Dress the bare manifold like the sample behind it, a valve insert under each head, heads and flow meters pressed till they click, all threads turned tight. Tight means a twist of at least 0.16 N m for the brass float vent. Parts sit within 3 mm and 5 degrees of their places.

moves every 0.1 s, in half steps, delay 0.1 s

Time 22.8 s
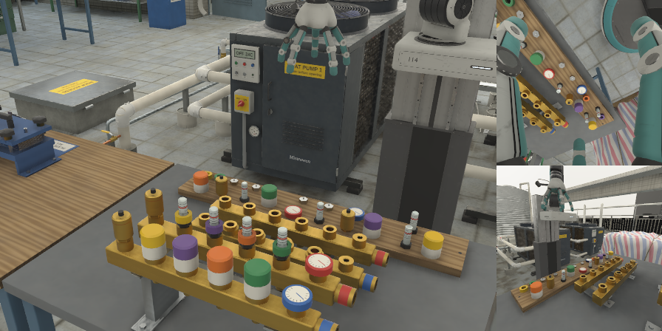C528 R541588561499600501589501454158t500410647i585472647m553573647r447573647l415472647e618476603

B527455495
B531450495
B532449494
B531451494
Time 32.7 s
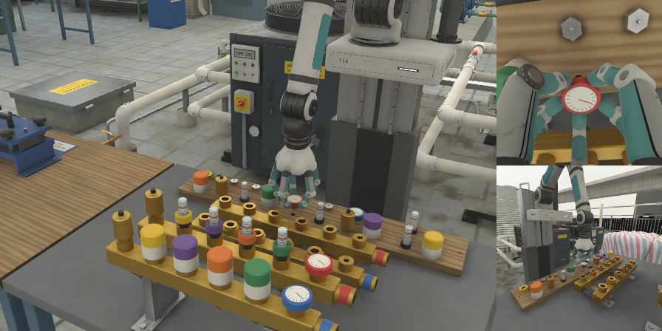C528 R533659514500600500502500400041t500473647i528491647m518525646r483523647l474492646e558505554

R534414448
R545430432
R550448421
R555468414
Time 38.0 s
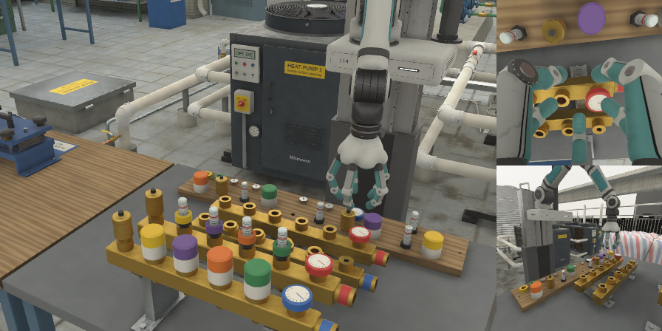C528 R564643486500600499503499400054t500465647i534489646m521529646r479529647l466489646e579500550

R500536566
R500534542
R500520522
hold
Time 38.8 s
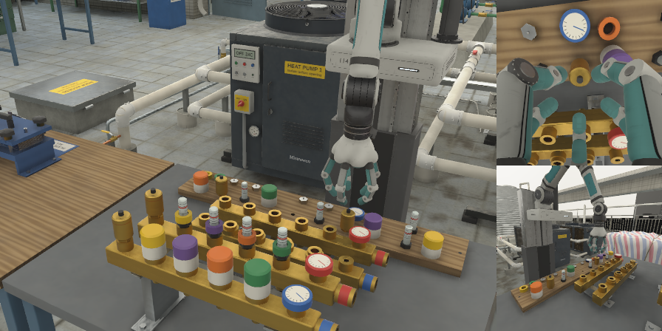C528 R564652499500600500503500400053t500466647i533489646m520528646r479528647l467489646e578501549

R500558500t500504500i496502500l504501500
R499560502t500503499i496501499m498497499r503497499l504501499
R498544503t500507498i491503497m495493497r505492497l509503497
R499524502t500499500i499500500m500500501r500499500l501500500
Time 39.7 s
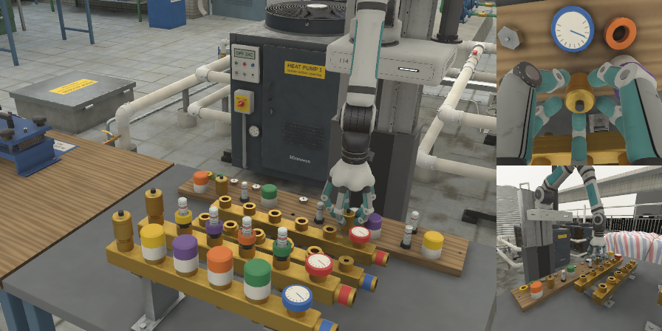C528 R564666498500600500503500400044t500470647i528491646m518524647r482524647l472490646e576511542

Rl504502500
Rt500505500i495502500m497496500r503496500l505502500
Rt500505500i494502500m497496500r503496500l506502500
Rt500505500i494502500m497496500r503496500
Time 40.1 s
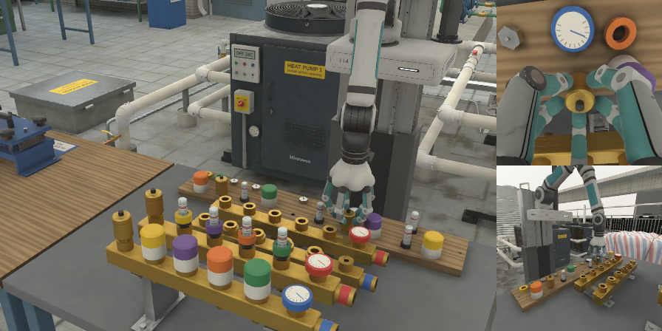C528 R564666498500600500503500400033t500476647i524492647m515520647r485520647l476492647e576511542

Rt500501500i494502500m500499500r503496500l506502500
Rt500503499i497501499m498498499r502498499l503501499
Rt500506497i492503495m495493496r505494496l508502496
Rt500510495i487504492m492489493r508490493l512504493
R501496503t500512494i484505491m491487492r509488492l514505492
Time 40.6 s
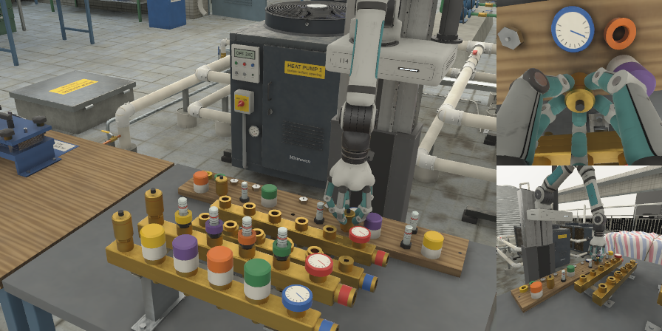C528 R564666499500600500503500400030t500478647i522493647m514519647r487518647l479493647e576511542

R501480503
R496458502l513504493
R478436500t500510495
R458424498
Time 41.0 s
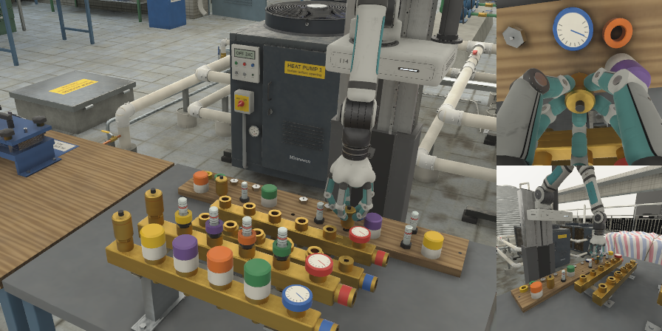C528 R563660498500600500503500400028t500478647i522493647m513519646r487518647l480494647e576505546

R434430493
R416440491
R406454488
R401462488
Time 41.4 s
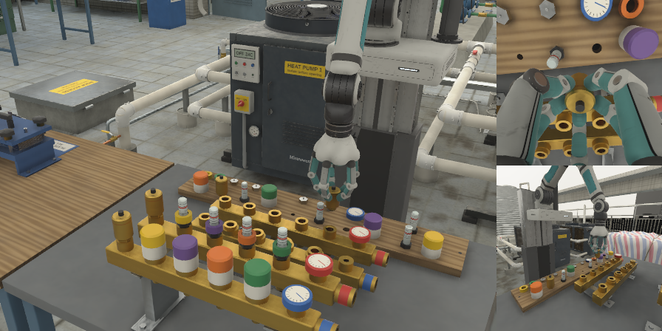C528 R548646496500600500503500400028t500478647i522493647m513519646r487518647l480494647e570500552

R399472488
R396476489
R393482489
R394486487
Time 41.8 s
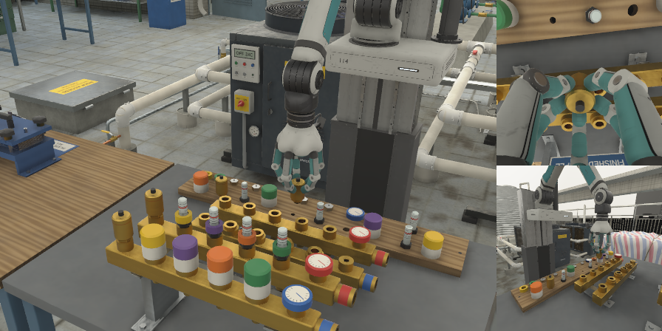C528 R526641493500600500503500400028t500478647i522493647m513519646r487518646l480494647e560504554

R394490487
R394492487
R394496487
R396500489
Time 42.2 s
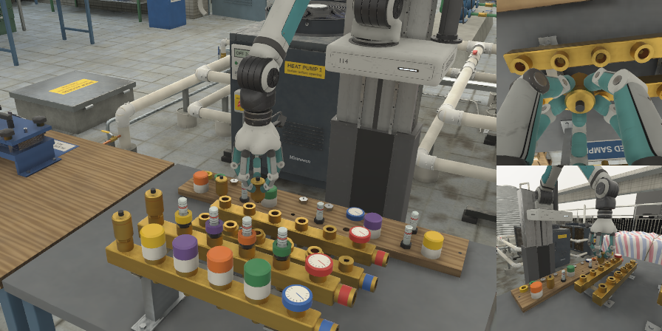C528 R503639490500600500503500400028t500478647i522493647m513519646r487518646l480494647e549513553

R401504488
R410508489i485506493m492487493r508488493
R432512492
R456514496
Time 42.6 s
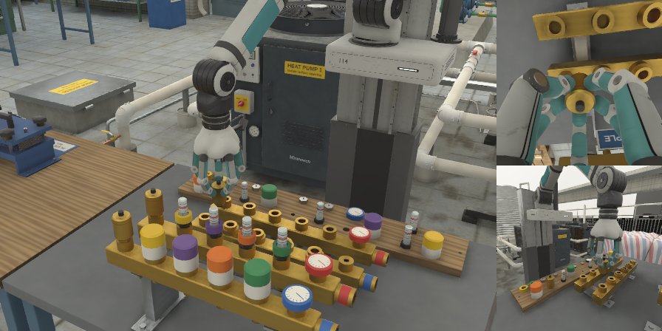C528 R482641487500600500502500400028t500478647i522493647m513519646r487518647l480494647e540526552

R478508500
hold
hold
hold
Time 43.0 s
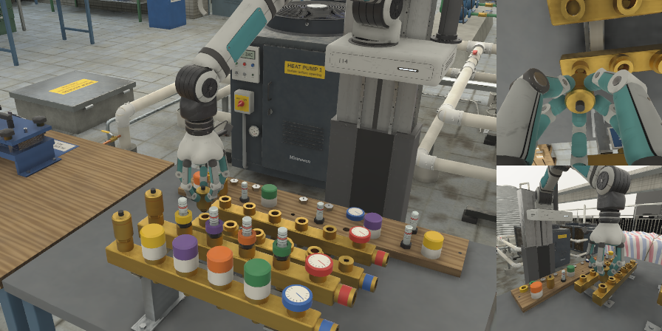C528 R478643487500600500502500400028t500478647i522493647m513519646r487518647l480494647e539529552

hold
hold
R502498501
hold
R502496501
R502496501
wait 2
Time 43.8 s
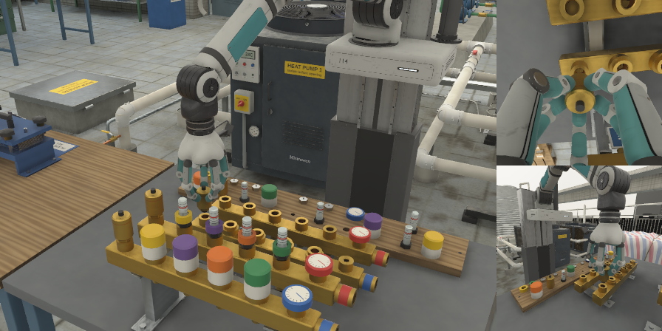C528 R478643486500600500502500400028t500478647i522493647m513519646r487518647l480494647e539529552

R502508504
R502518504
R502518504
R501510503
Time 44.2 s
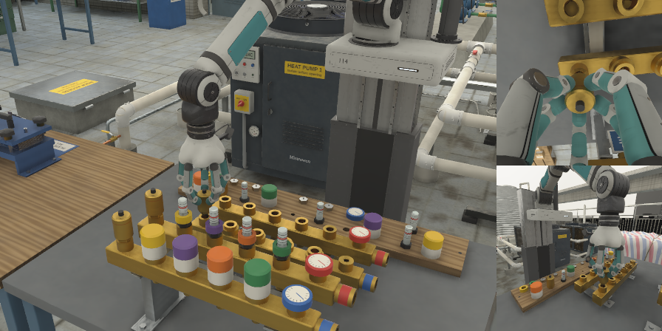C528 R478646487500600500502500400028t500478647i522493647m513519646r487518647l480494647e538531551

R501506503
R501504503
hold
hold
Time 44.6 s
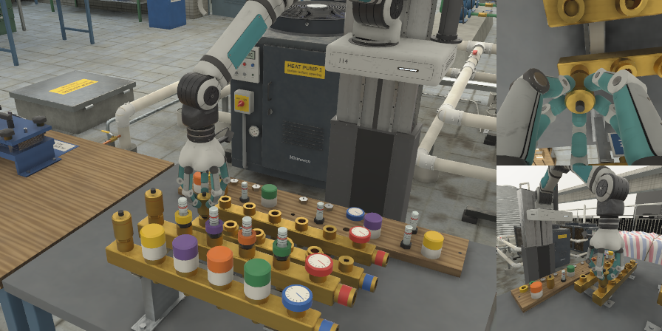C528 R478647487500600500502500400028t500478647i522493647m513519646r487518647l480494647e538532551

R501502503500544500500
R501502503500588500500
R501502503500604500500i485506492m493487493l513503493
R501502503500606500500
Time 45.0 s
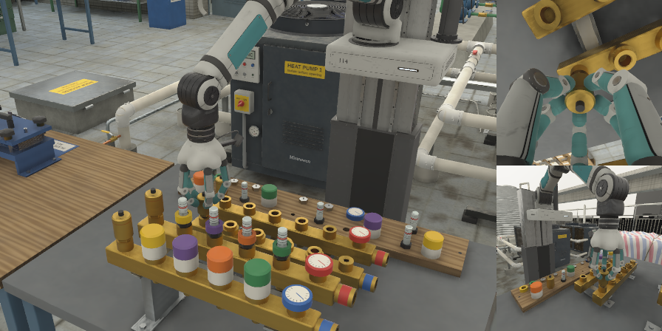C528 R478647487500600500454500411028t500478647i522493647m514519646r487518647l480494647e538532551

R501502503500608500500
R501502503498608499500
R501502503498608499500
R501502503500608500500
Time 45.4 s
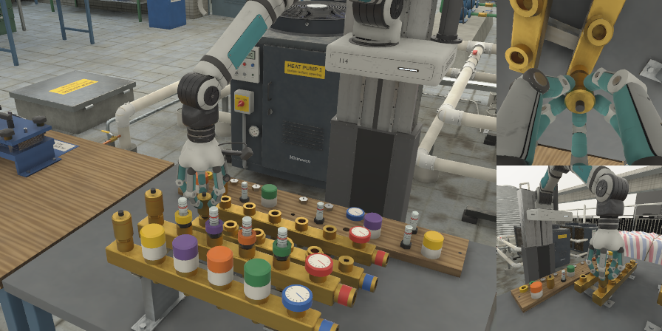C528 R478647487500600500404500471028t500478647i522493647m514518646r487518646l480494646e538532551

R501502503501608498500
R501502503500608500500
R499502502500608500500
R499500502500608500500
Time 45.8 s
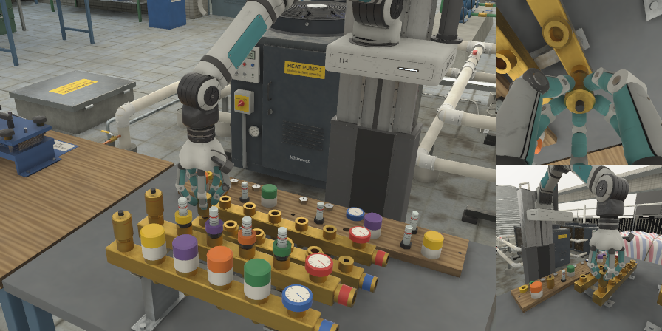C528 R478647487500600500412500548028t500478647i521493647m514518646r487517646l480493646e538532551

R499500502500608500500
R499502502500608500500
R498502503500608500500
R499500504500608500500
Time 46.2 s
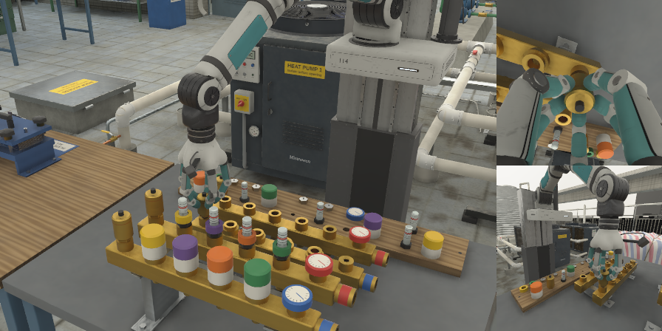C528 R478647486500600500472500596028t500478647i521493647m513518646r487517646l479493646e538532551

R499500504500602500500
R498502503500586500500
R499500504500564500500
R499500504500534500500
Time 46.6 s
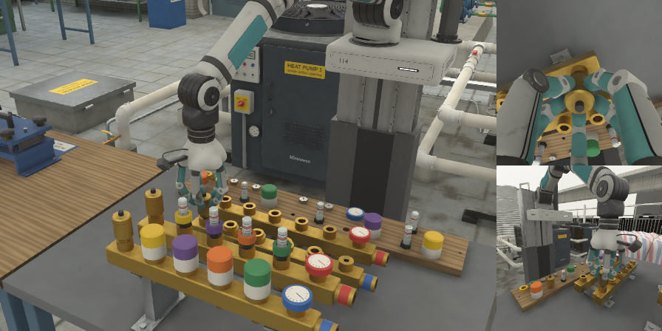C528 R478647486500600500535500594028t500478647i521493647m513518646r487517646l479493646e538532551

hold
hold
R501498503
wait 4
R501496503
hold
hold
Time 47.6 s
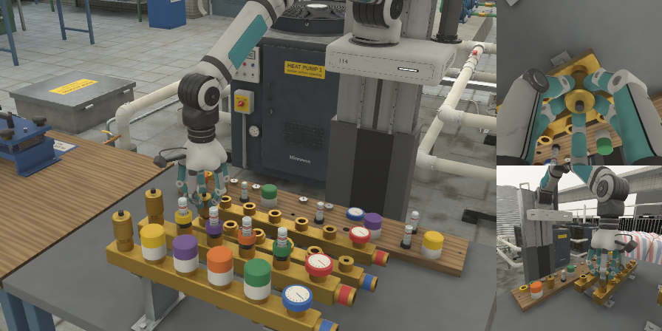C528 R479647486500600500539500592028t500478647i521493647m513518646r487517646l479493646e538532551

hold
R501500503500496500500t500506497i491505495m496493496r505493496l508502496
R499502504500490500500t500501499i498501499m499499499r501499499l501500499
R499502504500482500500t500499500i500499500m501500500r500501500l499500500
R499502504500470500500i501499500m501500500r500501500
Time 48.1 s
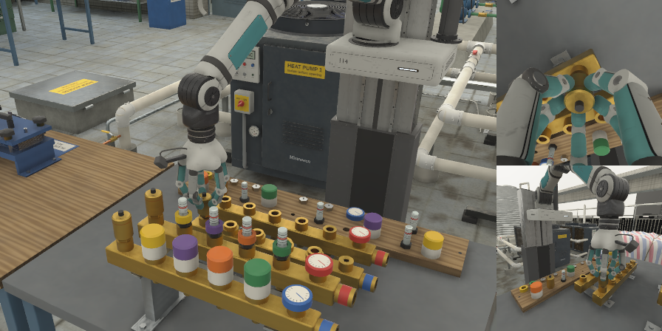C528 R478647486500600500532500595031t500477647i522493647m513519646r485518647l478492647e538532551

R501502503500440500500t500499500m501500500
R501502503500410500500i501500500m501501500r500501500l499500500
R501498503500396500500t500496500i504499500m503503500r498503500l497500500
R501498503500394500500t500495499i505499499m503504500r497505499l495499499
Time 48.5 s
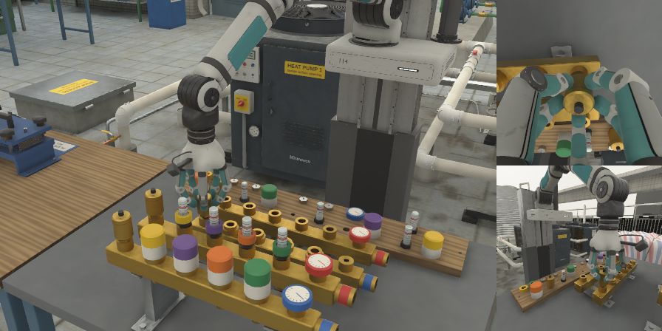C528 R478648487500600500474500597034t500475647i524492647m515520646r485519647l476492647e538532551

R501498503500394500500i504499499m502503500l495499499
R501498503500394500500t500499500r499502500l497499500
R502496501498394499500l499500500
R502498501498394499500
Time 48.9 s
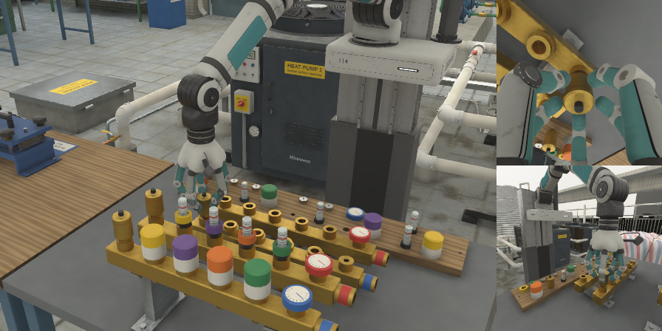C528 R478648487500600500413500549041t500471647i528491646m517523646r483523646l472491646e538532551

R501498503499394502500
R501498503499394502500
R502498501500394500500i499500500
R502498501500394500500
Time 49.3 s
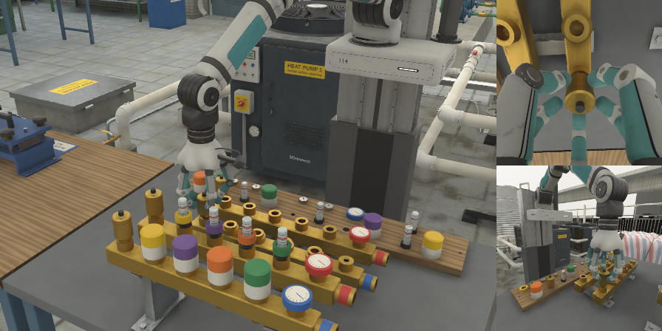C528 R478648487500600500404500472041t500472647i528491646m517523646r483523646l472491646e538532551

R501498503500394500500
R501498503499394502500
R501498503499394502500
R502498501500394500500
